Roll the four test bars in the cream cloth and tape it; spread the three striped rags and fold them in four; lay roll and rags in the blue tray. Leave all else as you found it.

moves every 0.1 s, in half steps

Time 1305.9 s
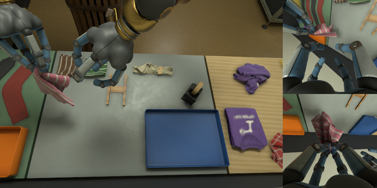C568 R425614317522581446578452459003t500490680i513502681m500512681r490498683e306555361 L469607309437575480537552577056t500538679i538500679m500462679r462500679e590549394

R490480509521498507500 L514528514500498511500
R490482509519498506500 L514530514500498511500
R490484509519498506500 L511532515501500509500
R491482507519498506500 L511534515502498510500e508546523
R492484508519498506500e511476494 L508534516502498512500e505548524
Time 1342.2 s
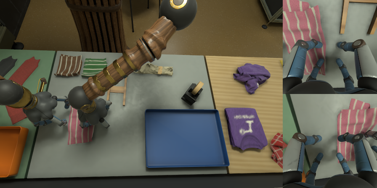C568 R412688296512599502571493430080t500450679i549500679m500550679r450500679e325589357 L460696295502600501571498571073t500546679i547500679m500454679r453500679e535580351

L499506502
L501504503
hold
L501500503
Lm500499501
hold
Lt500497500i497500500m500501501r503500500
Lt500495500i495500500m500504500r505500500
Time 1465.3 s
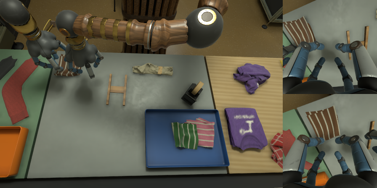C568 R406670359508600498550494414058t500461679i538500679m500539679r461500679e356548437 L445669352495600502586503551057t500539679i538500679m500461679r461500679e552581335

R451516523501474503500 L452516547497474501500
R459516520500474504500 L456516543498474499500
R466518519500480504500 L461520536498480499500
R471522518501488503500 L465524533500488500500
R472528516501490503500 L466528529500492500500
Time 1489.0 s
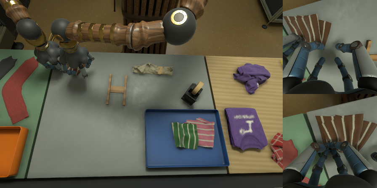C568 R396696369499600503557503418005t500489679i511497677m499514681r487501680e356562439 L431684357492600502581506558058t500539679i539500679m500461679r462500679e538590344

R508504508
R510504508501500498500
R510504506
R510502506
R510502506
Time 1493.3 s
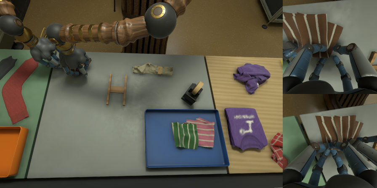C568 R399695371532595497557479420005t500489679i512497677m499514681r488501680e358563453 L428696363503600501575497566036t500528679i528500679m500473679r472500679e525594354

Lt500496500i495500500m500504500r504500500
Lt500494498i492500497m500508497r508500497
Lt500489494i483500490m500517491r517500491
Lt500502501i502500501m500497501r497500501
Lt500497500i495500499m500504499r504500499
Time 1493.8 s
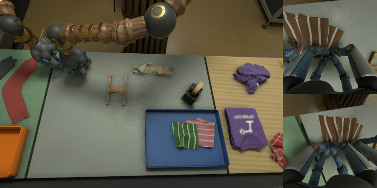C568 R399695371532595497557479420005t500489679i512497677m499514681r488501680e358563453 L428696363503600501575497566011t500517674i515501673m499486673r486500672e525594355

Lt500492496i486499493m501513493r512500494
Lt500503502i504500503m500495503r495500503
Li510499505m501489505r489500506
L500498500t500509505i512498506m502486507r486500508
L498498499t500503502i506499503m501494503r494500503
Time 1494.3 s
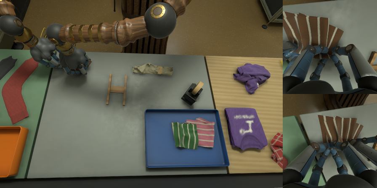C568 R399695371532595497557479420005t500489679i512497677m499514681r488501680e358563453 L428696363503600501575497566027t500523678i523500678m500477678r477500678e525594355

L496498498i502500501m500499501r499500501
L497498497r501500499
L497498497
L496498498501500503500
L496498498i500500499
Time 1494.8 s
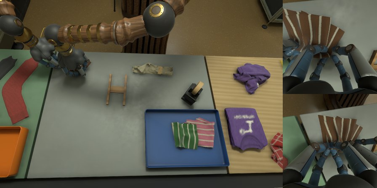C568 R399695371532595497557479420005t500489679i512497677m499514681r488501680e358563453 L426696362503600501575497566029t500524679i524500679m500476679r476500679e524594355

L498500499
L498498499
L498498499
Li500500501
hold
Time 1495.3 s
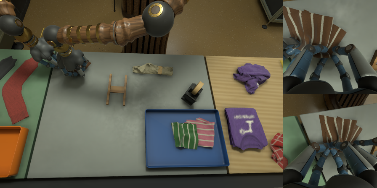C568 R399695371532595497557479420005t500489679i512497677m499514681r488501680e358563453 L425696361502600501575497566029t500524679i524500679m500476679r476500679e523594356

hold
Lt500495500i496500500m500505500r504500500
Lt500494500i495500500m500506500
Lt500494500i495500500m500506500r505500500
Lt500494500i494500500m500506499r505500500
Lt500494500i494500500m500506499r505500500
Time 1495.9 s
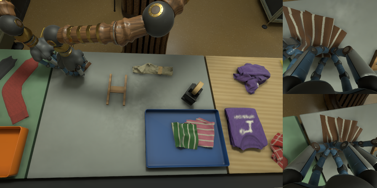C568 R399695371532595497557479420005t500489679i512497677m499514681r488501680e358563453 L425696361502600501575497566017t500518679i519501679m500481680r480500679e523594356

Lt500494500i494499500m500506500r505500500
Lt500494500i494499500m500506500r506500500
Lt500494499i493499499m500507499r507500499
Lt500494499i492499498m500508498r508499498
Lt500493500i497499498m500504498r509499498
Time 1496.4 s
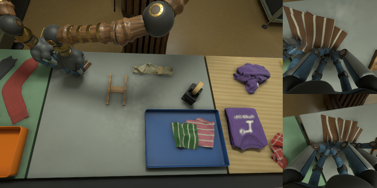C568 R399695371532595497557479420005t500489679i512497677m499514681r488501680e358563453 L425696361502600501575498566004t500509680i514501681m500486681r485501681e523594356

Lt500493501r505499498
Lt500492498i489499495m500512495r510499495
Lt500485489i475499487m500526486r523499486
Lt500477482i463499476m500538475r535500476
L502502501t500473479i459499471m500542470r540500471
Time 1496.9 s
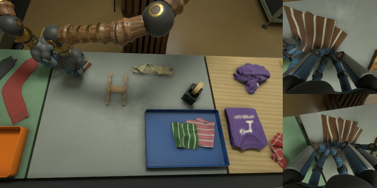C568 R399695371532595497557479420005t500489679i512497677m499514681r488501680e358563453 L425696361502600501575498566000t500507681i512502681m499487681r488501681e523594356

L500502500r539499471
L497502501499500502500
L497502501
L498502499
L496502498
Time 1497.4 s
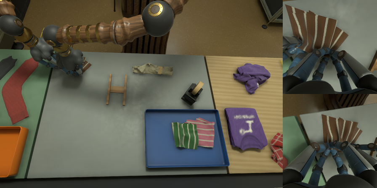C568 R399695371532595497557479420005t500489679i512497677m499514681r488501680e358563453 L424696360501600501575498566000t500508681i512503681m499488681r488501680e523594356

L496502498499500502500
L496502498
L498502499
hold
hold
hold
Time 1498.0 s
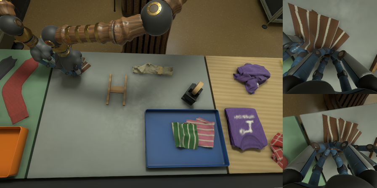C568 R399695371532595497557479420005t500489679i512497677m499514681r488501680e358563453 L423696360501600501575499566000t500508681i512503681m499488681r488501680e522594357

R501494503499504502500 L504496502500504504500
R503486503498506504500e498488504 L504488502501508509500e518494484
R503478503498508504500e500482506 L504478500501512513500e526490474
R506474502499510502500e500482511 L506468500501514513500
R503470503498510504500e501482513 L506466500503514514500
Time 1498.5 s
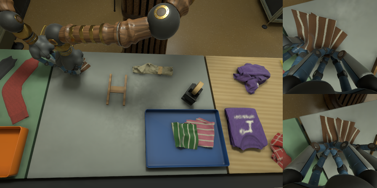C568 R399691371530595495552480417005t500489679i512497677m500514681r488501680e358559454 L423692360493600502580505559000t500508681i512502681m499488681r488501680e528592351

R503468503498510504500e501478509 L506464500503514514500
R504464502499512502500e497456492 L506460500502514512500i460498470
R504458502500514504500e496438479 L506454500501516507500e512496488
R506452500500514504500e499442487 L507450503502516505500e520482484
R506446500501514503500 L510444502503516508500e519474480
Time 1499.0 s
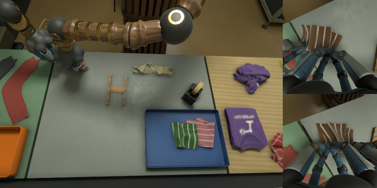C568 R399681371525596491543481412005t500489679i512497677m500514681r488501680e357546454 L424681360484599505587512548000t500508681i512502681m499488681r488501680e537589344

R507446503501512503500 L509444504501516507500e518476482
R507448503501510503500 L509444504502514505500e515480485
R506456500501508503500e504452486 L507454503503512503500e509484489
R506468500502508501500e503446471 L506466500501508503500
R504482500e502464475 L504482502
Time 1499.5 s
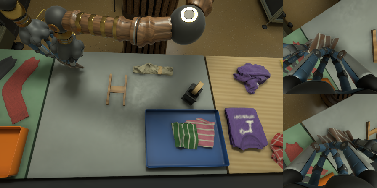C568 R400669371521597490534483408005t500489679i512497677m500514681r488501680e359532452 L425668360480598508592516537000t500508681i512502681m499488681r488501680e542584340

Re500490489
L501498503
hold
hold
hold
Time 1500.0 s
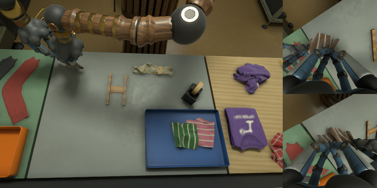C568 R400668371522597491534483407005t500489679i512497677m500514681r488501680e359530451 L425667360480598509592516537000t500508681i512502681m499488681r488501680e542583340

hold
hold
hold
hold
hold
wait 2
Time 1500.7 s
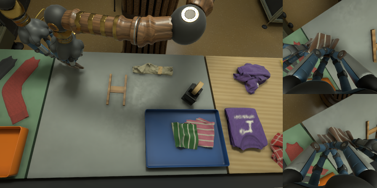C568 R400668371522597491534483407005t500489679i512497677m500514681r488501680e359530451 L425667360480598509592516537000t500508681i512502681m499488681r488501680e542583340

R508490501500494500500 L511492509500496500500
R513484499500488500500 L521488513499488497500
R521482496499482502500 L528484516498482495500
R524482495499478502500 L532484518499478493500
R522486494500476500500m500460471 L531488515499476493500
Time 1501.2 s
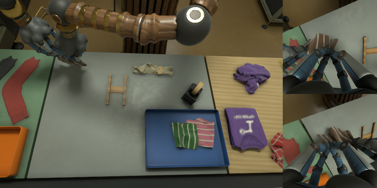C568 R404665370522597494547483414005t500489679i512497677m500514681r488501680e359528448 L431664363482598505586513550000t500508681i512502681m499488681r488501680e545582338

R523490492500474500500 L528494510499476493500
R522500490500478500500 L526502504498480495500
R522512488500484500500 L525510502499484497500e510500496
R520520484500486500500 L522520498500486500500
R515524480500488500500 L515526495500488500500
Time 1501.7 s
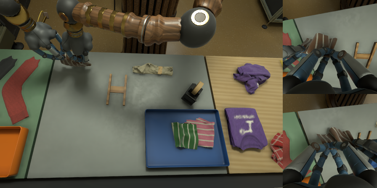C568 R410667366523597498562483423004t500489679i512497677m499514681r488501680e358531440 L438667363484599501576511564000t500508681i512502681m499488681r488501680e549583337

R510528476500492500500 L509528489500492500500
R504528474 L504528480
R502528468e496534464 L502530468
R502530464e497534460 L503532462
R505532463e498534458 L503530460
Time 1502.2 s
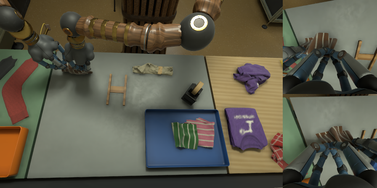C568 R410676357524597499564483425004t500489679i512497677m499514681r488501680e357540430 L438676355485599501575511566000t500508681i512502681m499488681r488501680e550587337

R502530464e500532459 L503530462
R500528468 L501528466
R502528470 L502530470
R503528473 L501528472
R500526474 L500526474
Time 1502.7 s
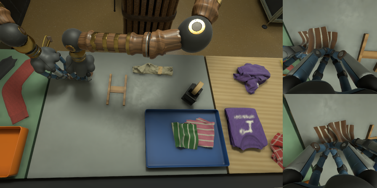C568 R410685348524597499564483425004t500489679i511497677m499514681r488501680e357548421 L438685346485599501575511566000t500508681i512502681m499488681r488501680e551591339

R499526476 L499524476e489506506
R501524477 L501524477
R502522479 L502522479
R500520480 L501522481
R501518481 L501520481
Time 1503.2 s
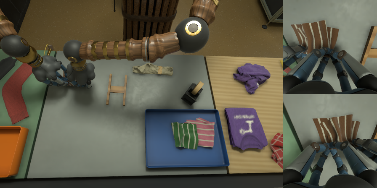C568 R410691341524597499564483425004t500489679i511497677m499514681r488501680e358556415 L438691339485599501575511566000t500508681i512502681m499488681r488501680e549593340

R502518484e506518476 L502518484
R501514487 L501514487
R502510490 L501510492
L502504496
hold
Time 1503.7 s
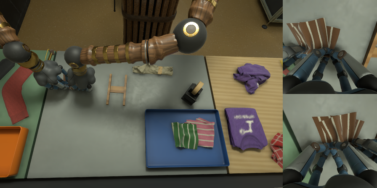C568 R410695338524597499564483425004t500489679i511497677m499514681r488501680e359559411 L437695336485599501575511566000t500508681i512502681m499488681r488501680e549595341

R501498503
hold
Lt500473481i461498471m501539471r538499472
L504496502t500484488i473498480m501527480r526499481
L507496503499500497500t500504495i501498496m501502493r502499493
L510496502t500518499i516497499m501482500r483498499
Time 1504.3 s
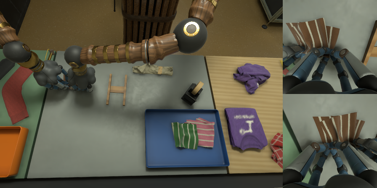C568 R410695338524597498564483425004t500489679i511497677m499514681r488501680e359559411 L438694336485599501575511566002t500509679i513503679m499488679r488502679e549595341

L509496504499500497500t500520500i519497499m501481499r480498500
L510496502500500496500t500518501i517498500m501481501
L509498504t500507500i508500500m500492500r493500501
L507498503501500498500i502500500m500498500
L510498502501500498500i499500501m500501501
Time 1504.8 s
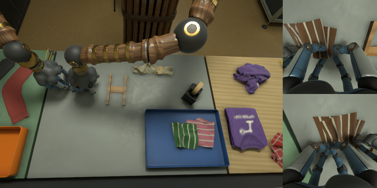C568 R410695338524597498564483425004t500489679i511497677m499514681r488501680e359559411 L440694336488599501575509566041t500530679i531500678m500469678r470500679e549595341

L510496502499500497500
L507494503499500497500
L505482509500498496500m500501500e487484499
L503470514500496496500
L499468519500496496500
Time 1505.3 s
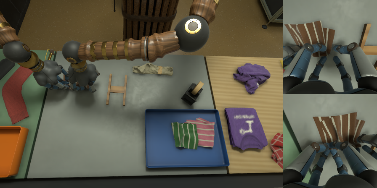C568 R410695338524597498564483425004t500489679i511497677m499514681r488501680e359559411 L441690338491600500574507567040t500530679i530500679m500470679r470500679e549592340

L496472524498496495500
L495482533490496494500
L490492539483496495500
L485498546480496496500e457484515
L482498549480496496500
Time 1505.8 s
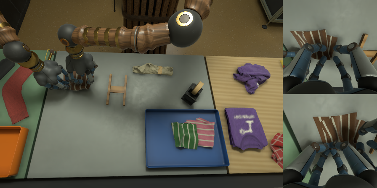C568 R410695338523597498564483425004t500489679i511497677m499514681r488501680e359559411 L439687346495599489572511569040t500530679i530500679m500470679r470500679e542588341

L482498549480498496500
L483498547482498497500
L485498537480498496500
L488500528478498495500
L495506517484498498500
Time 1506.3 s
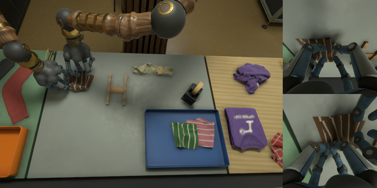C568 R410695338524597498564483425004t500489679i511497677m499514681r488501680e359559411 L434687356500595469571522567040t500530679i530500679m500470679r470500679e529587348

L500512511492498499500
L502516505496500500500
L502518505496500500500e486504512
hold
hold
